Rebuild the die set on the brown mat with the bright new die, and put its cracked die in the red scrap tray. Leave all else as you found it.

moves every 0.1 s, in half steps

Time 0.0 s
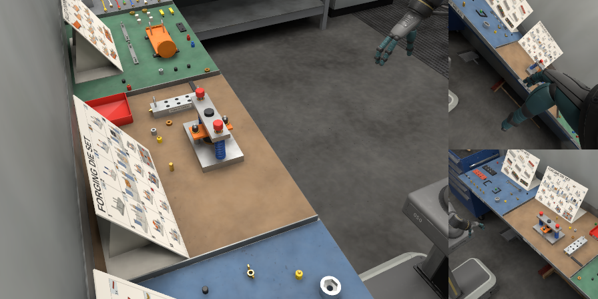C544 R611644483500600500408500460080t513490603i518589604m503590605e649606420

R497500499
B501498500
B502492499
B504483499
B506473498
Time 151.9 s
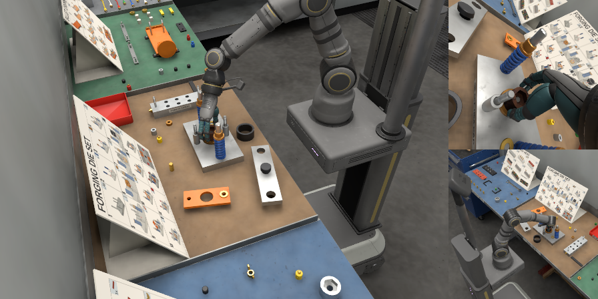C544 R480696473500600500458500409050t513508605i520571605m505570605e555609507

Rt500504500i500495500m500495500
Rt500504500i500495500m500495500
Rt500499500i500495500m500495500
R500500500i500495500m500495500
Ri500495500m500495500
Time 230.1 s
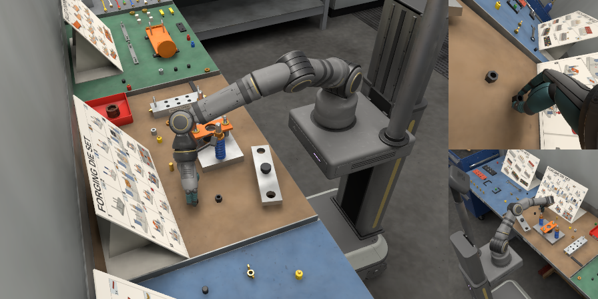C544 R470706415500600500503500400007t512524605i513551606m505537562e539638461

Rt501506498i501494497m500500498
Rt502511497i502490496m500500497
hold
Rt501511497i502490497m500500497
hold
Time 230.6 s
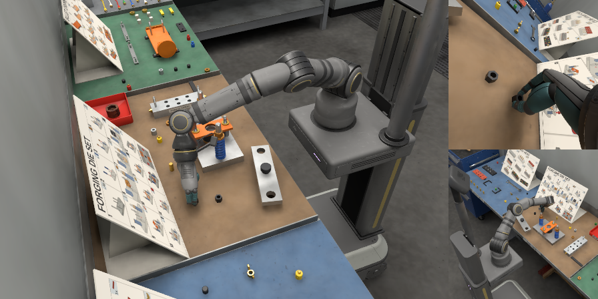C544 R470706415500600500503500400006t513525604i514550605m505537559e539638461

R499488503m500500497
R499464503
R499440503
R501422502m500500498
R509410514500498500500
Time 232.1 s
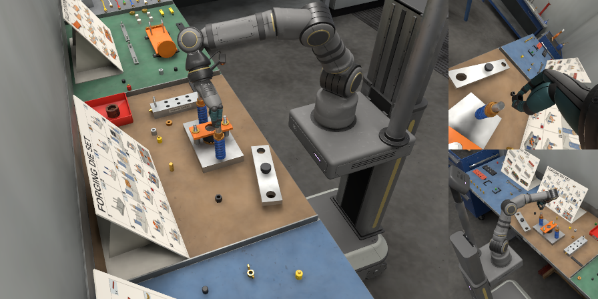C544 R487665450499600500541500409005t514525604i514550606m505537554e551616478

R429518604501426497500e378582528
R408538587501440497500e364602550
R406560572501460497500e374608572
R427568556499478498500e410590568
R455566536e450556545
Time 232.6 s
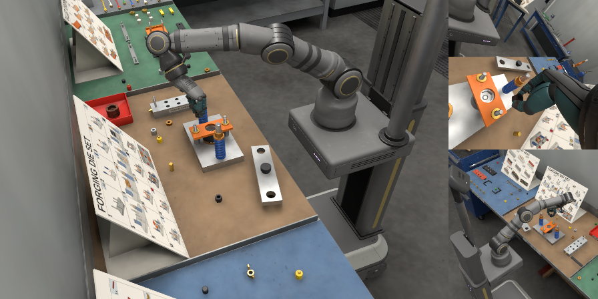C544 R472673467501600501573500431005t514525604i514550606m505537554e528634487

R478550519
R492532506
hold
hold
hold
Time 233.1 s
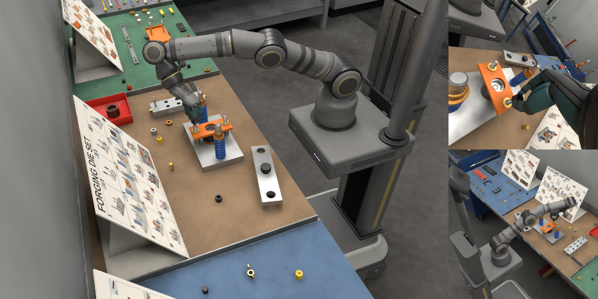C544 R469680469500600500573500432005t514525604i514550606m505537554e525637490

hold
R500500500
R502504499
R504508498
R504510498
R502512499
R500512500
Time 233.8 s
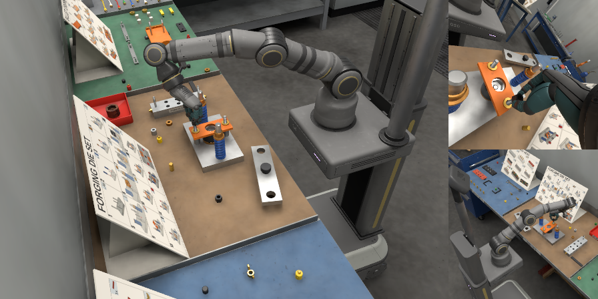C544 R470681469500600500573500432005t514525604i514550606m505537554e526636490

R500514500
R501514502
R501514502
R501514502
R500514500
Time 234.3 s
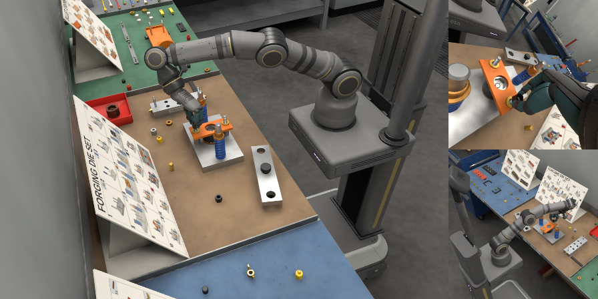C544 R470684469500600500573500432005t514525604i514550606m505537554e526636489

R500514500
R500512500
hold
hold
hold
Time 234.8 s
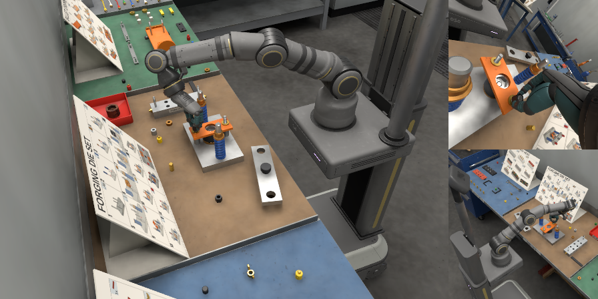C544 R470686469500600500573500432006t514525604i514550605m505537554e526636489

R500500500500548500500
R500500500500598500500
R501500502501640502500
R501500502500654500500e607390503
R501500502500658500500
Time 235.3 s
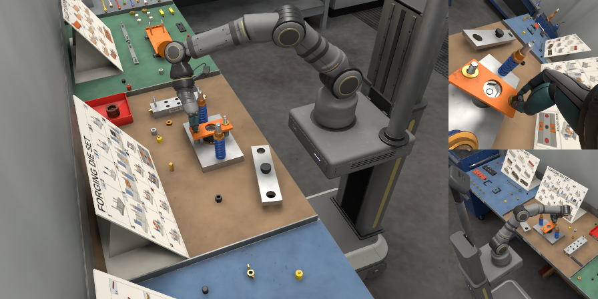C544 R469686469500600501509501400006t512525604i514549605m505537554e537622491

R501500502498658501500
R502500504498658501500
R502502504500654500500t504511497m500501499
R503502503500642500500
R503502501501626502500
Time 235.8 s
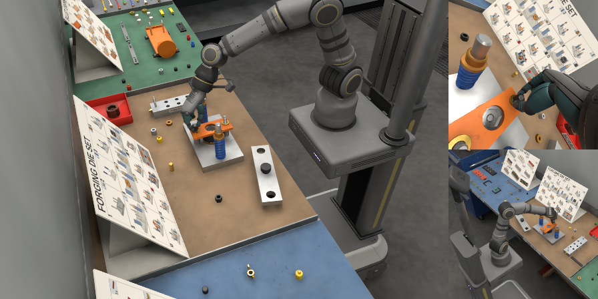C544 R469687469501600501417502444005t512527603i514551606m505538553e559608490

R502502499501614502500
R502502499501608502500t505507498e540506435
R500504500501614502500
R500502500503626501500
R499498498503640503500
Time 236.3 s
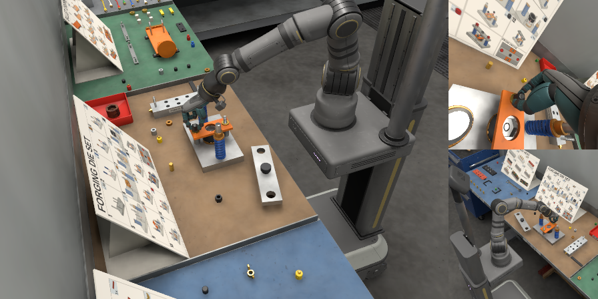C544 R470687470502600499402502522005t516527603i514552606m505538553e567610476

R499494498503650503500t501507499i501487496
R498494496504656505500
R498496496503658503500
R499498498503658501500
R499500498502656499500
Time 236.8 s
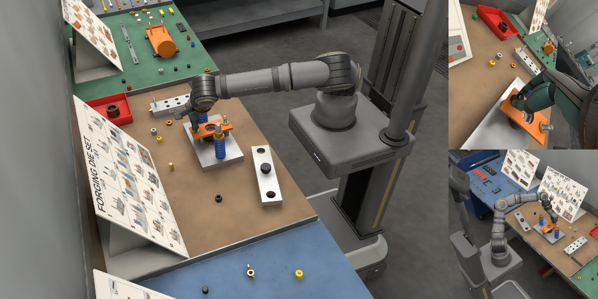C544 R469687469499600499474501596006t514526605i513551606m505538552e560633450

R502500499504622498500
R502500499503574497500
R502500499501532497500
Rt501509497
hold
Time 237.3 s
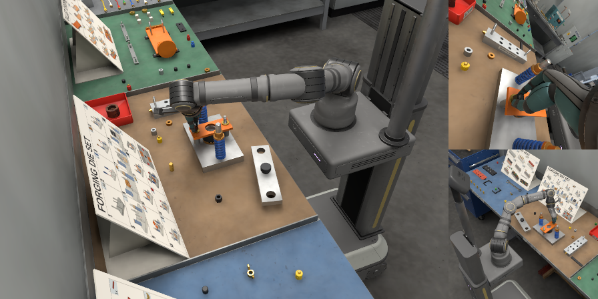C544 R470687469500600500517500599005t515527604i513551606m505538552e546642452

hold
Rt500505498i501492497
Rt500501500i500498500
Rt500499500i500501500
R500498500500492500500t500499500i500501500
R498498501496454500500t500498500i500501499
R499498503493410499500t500497500i500502499e583446484
R499498503490374498500t500493500i500507499m500500502
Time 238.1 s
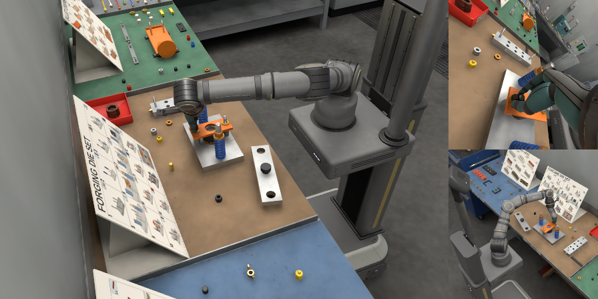C544 R469687469500600498498502600009t515524604i513555606m505538553e551639451

R500498504489358496500t499495500i500507499m500497504
R499500503490352493500i500505500m500499505
R499500503490350493500t498499500i500501500m500500505
R498502501493350490500i500499500m500500505
R500502500493352490500m500500504
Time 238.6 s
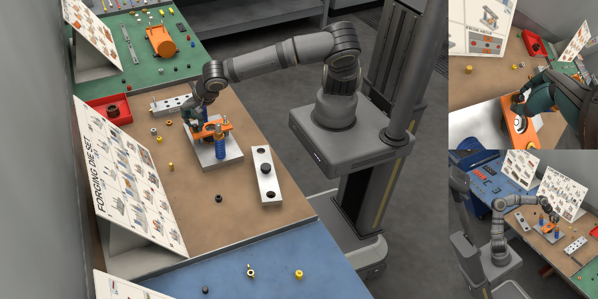C544 R469687469510599495414511551017t513519604i513561605m505536559e564618463

R497498499497352488500m500500503
R497494499498352490500
R497492497499350494500
R499492498497350499500e449504552
R499494498496350500500
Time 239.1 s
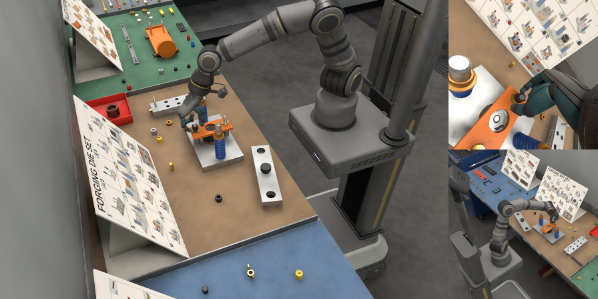C544 R470687469516598510414519453017t513519604i513560605m505536562e557610484

R499496498496352500500
R499498498496352500500
R502498499497350499500
R503498501497350499500
R503500503497352499500
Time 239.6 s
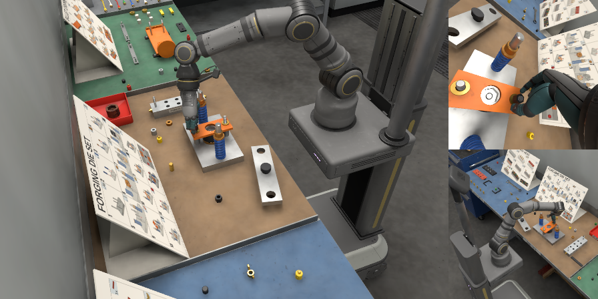C544 R470686469500598519498519402017t513519604i513560605m505536562e543618488

R502500504497352499500
R502500504499360498500t500502500i500498500
R502500504499400498500t500504500i500496500
R501500502499446498500t500504500
R501500502499480498500t500504500i500496500
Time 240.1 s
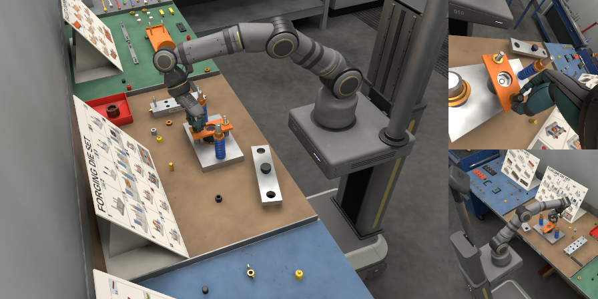C544 R469686469487598512572517433012t513522604i513557605m505536562e532628488

Rt500504500i500496500
Ri500496500
R498498501500508500500t500503500i500496500
R497498499501546502500t500499500i500496500e519480498
R497498499501592502500t500501500i500499500
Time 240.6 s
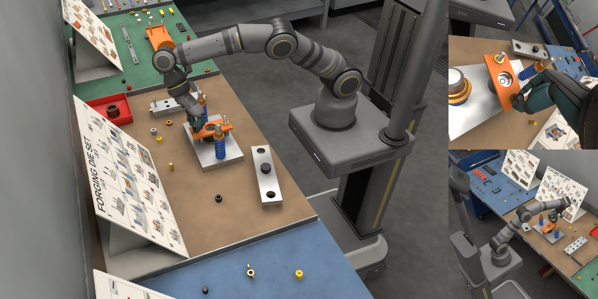C544 R469686469488599512570517430007t513525604i513553605m505536562e532628488

R497500499500628500500t500506498i501494498m500500499
R497500499500642500500t501512496i502489496m500500497
R496500502500646500500t502513496i502488496
R496498502500648500500t502513496i502488496m500500497
R497498503498648501500m500500497e580450492
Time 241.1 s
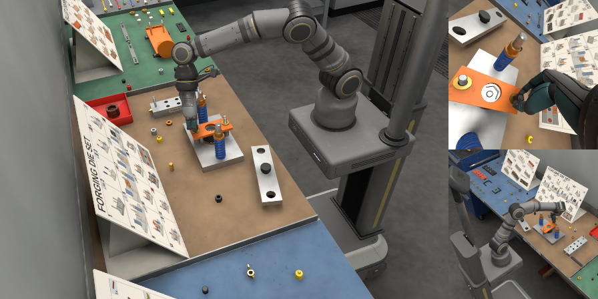C544 R469687469503598518484518403005t512526604i513552605m505537559e545617488

R499498503498648501500
R499498503501648502500m500500497
R499498503501648502500
R499498503501646502500
R499500503501646502500t503511497m500500498e543506431
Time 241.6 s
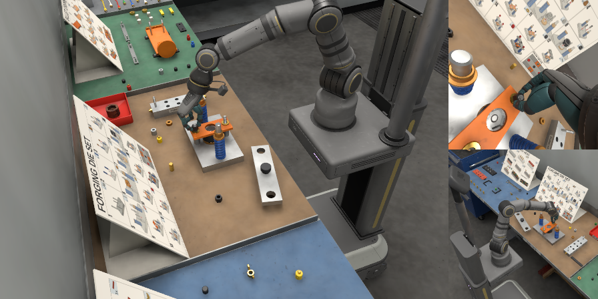C544 R469687469517598506408518465005t512527604i514553605m505537555e558610484

R499500503501646502500
R501498502503648501500
R501498502503648501500m500501499
R501498502503648501500
R503498501503648501500
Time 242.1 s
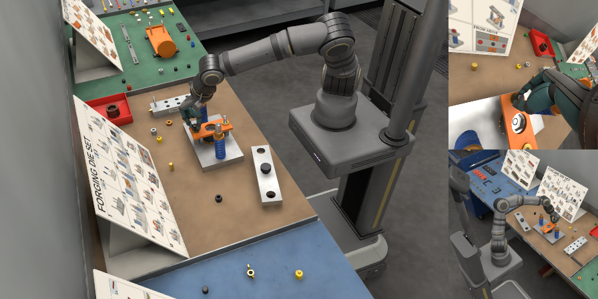C544 R469687470514598488423519561005t513527604i514552605m506537553e561618464

R503498501504648500500e452592425
R503500501504648498500
R502500499504640498500
R502500499502602499500
hold
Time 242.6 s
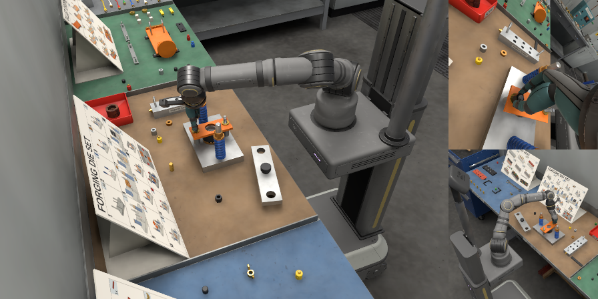C544 R469687469498598483508518598005t512527604i514552605m506538553e550634455

R502500499501520497500t504512496
hold
hold
hold
Rt501506498i501494498
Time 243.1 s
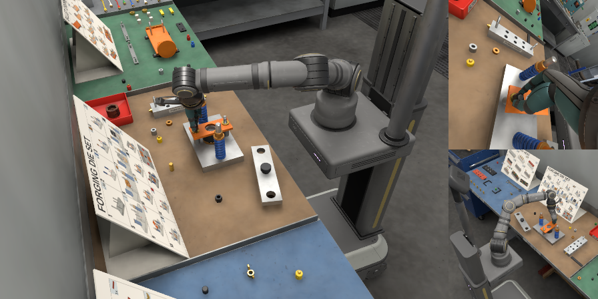C544 R470687469497599483517517597005t514527604i514553605m506538553e548636455

R498498501500502500500t499500500i500499500
Rt499499500i500501500
R498498501500492500500t500498500i500501500
R498500501500450500500t500498500i500502500
R496500502500402500500t500497500i500502500
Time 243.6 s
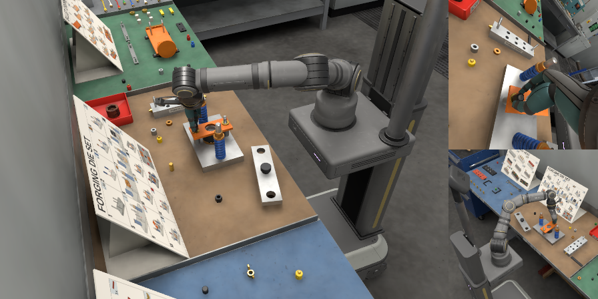C544 R469687469498599483511517598009t513525604i513555605m506538553e548635455

R498498501500364500500t500496500i500503500e575430514
R498498501500348500500t500496500m500500502
R498500501500342500500t500497500i500502500m500499505
R497500499500342500500t500498500m500499506
R499500498500342500500m500499506
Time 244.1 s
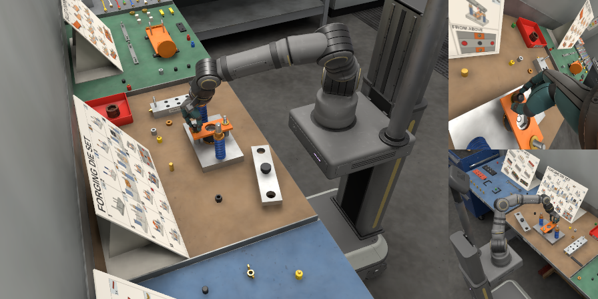C544 R469687469514598489423518561014t513520604i513559605m506537558e561619463

R499500498500342500500i499501500m500500504
R499498498499342503500m500500503
R499496498499342503500
R499494498496342502500
R499494498496342502500e443514540
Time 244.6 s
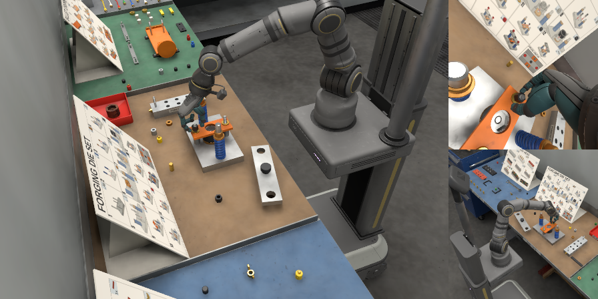C544 R470687469517598509411519459015t513520604i513560605m506536562e558610484

R499494498496342500500
R499496498496342500500
R502498499497342499500
R503500501497342497500
R503500501497342497500
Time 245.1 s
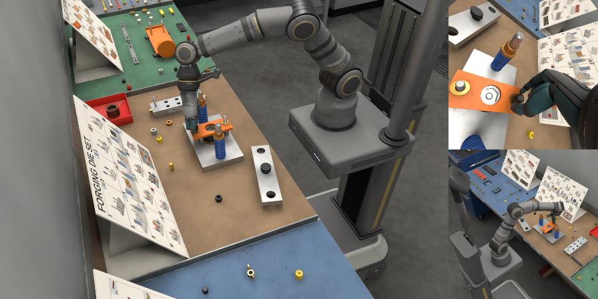C544 R470686469500598519497519402015t513520604i512560605m506536562e543618488

R502500504498342496500
R502500504499342498500
R503500505499350498500t500502500i500497500
R502500504499392498500t500504500i500495500
Ri500495500
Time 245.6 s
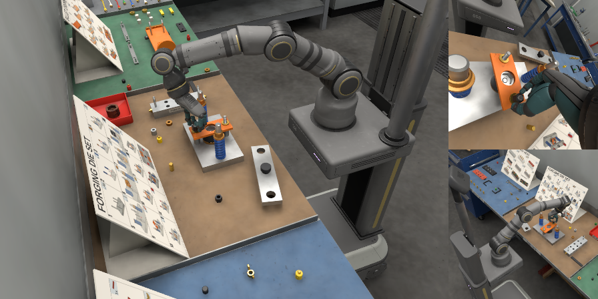C544 R469687469485598509584518449013t513521604i513557605m506536562e530631487

R501500502499478498500t500503500i501494500
Rt500503500i501494500
Rt500503500i501494500
R500500500500508500500t500503500i500500499
R498500501500550500500t500501500i500495499e515480500
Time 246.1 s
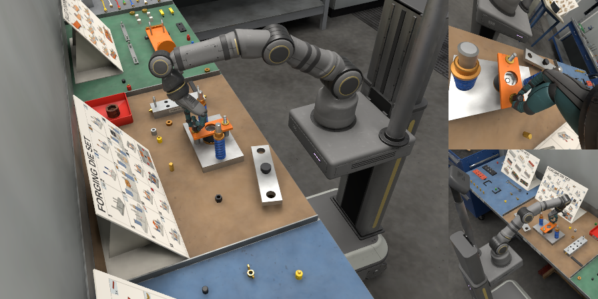C544 R470687469485599507589517457007t513525604i513553606m506536562e529632487

R497500499501598502500t500506498i501490497m500500498
R497498499501636502500t501511496i502485495m500500497
R496498500500652500500t501512496
R496498500500658500500t501513496i502486495m500500497
R495498503500660500500
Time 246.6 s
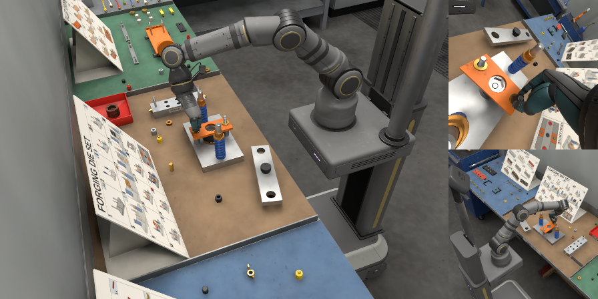C544 R469687469495598517527518405005t512526604i513551605m506537559e538622488

R495498503500660500500m500500497
R495498504498660501500t502513496
R498498505499658503500e582458486
R498498505501658502500m500500497
R500498504501658502500
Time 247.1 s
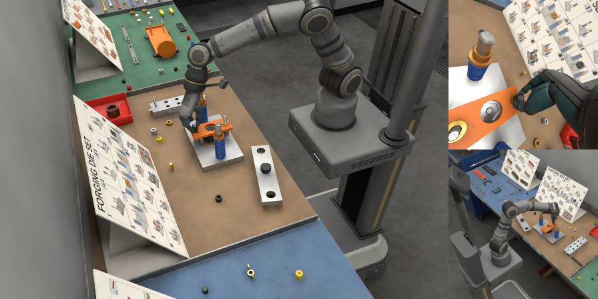C544 R469687469514598512427518434005t512526604i513551605m506537556e554612486

R500500504501658502500
R501500506499658503500e542512419
R501500506501658502500t503511497m500501499
R502498504501660502500
R503498503503660501500
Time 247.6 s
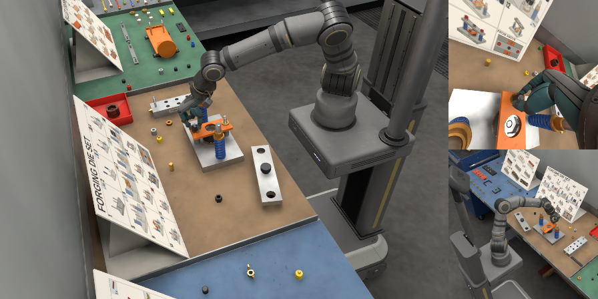C544 R469687470517598492408519535005t513526604i513552606m506537553e561614470

R503498503505660502500
R504498500504658500500
R504498500504658500500
R504500500502650499500
R504500498502608499500
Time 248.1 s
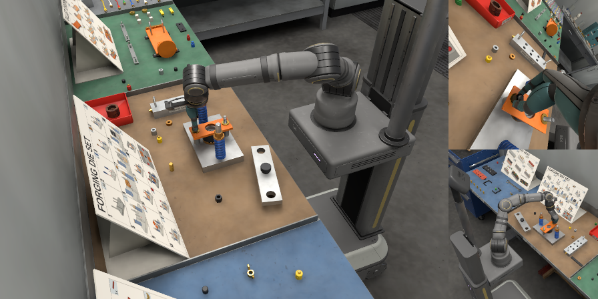C544 R469687470501598482490518598005t513526604i513551606m506538553e552631455

R502500499502562499500
hold
hold
hold
hold
Rt501506499i501492498
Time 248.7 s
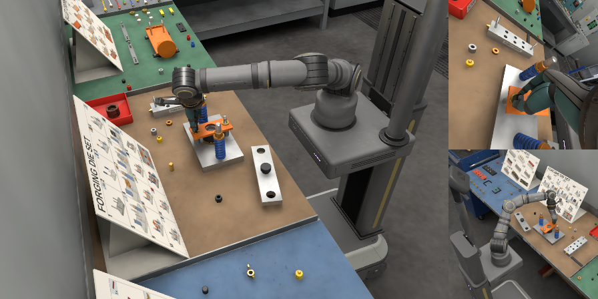C544 R469687470497599484517517597006t513526604i513552606m506538553e548636455

Rt500501500i500499500
Rt500499500i500501500
R500500500499492498500t500498500i500501500
R498500501497452499500t500498500i500501500
R498498501497406499500t500497500i500502500e556456498
R497498499498370501500t500495500i500507499m500500502
R497498499501356502500i500507499m500499506
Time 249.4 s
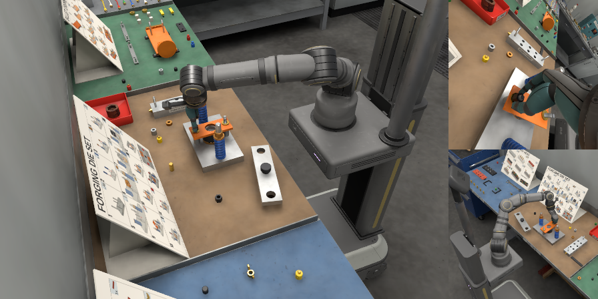C544 R469687469504598482478518596012t513522604i513557606m506538553e554630455

R497500499501352502500i500504499m500500505
R497500499501350502500i500501500m499500505
R499500498500348500500i500499500m499500504
R499500498500350500500
R499498498501350502500
